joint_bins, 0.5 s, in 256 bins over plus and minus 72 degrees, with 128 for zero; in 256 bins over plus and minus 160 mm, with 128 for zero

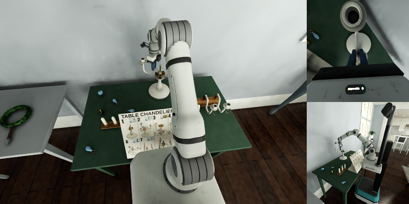R joints 0 47 74 1 59 128, 718 3 981, 1 2 -100, 78 -63 0, 11. Torso joints 545. Base. Head -10 54. Camera -4 137 1568, 58 -11 -81, -18 -98 0

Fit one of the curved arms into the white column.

128 129 129 128 126 128 0 128 128 128 128 128 128
